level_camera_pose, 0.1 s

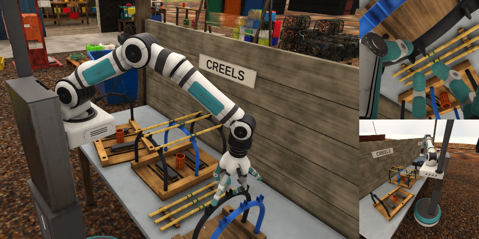R 201 646 760, -4 100 5, -59 -6 80, 34, tips 0 -25 147, 112 -36 129, 15 21 146, -15 20 147, -113 -37 129. Base. Camera 967, 2 45 89, 100 -3 0
R550662440496600505441494580034t500500500i500500500m500500500r500500500l500500500 B500500500

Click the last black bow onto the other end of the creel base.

R551662440i500500501r501500499l499500500
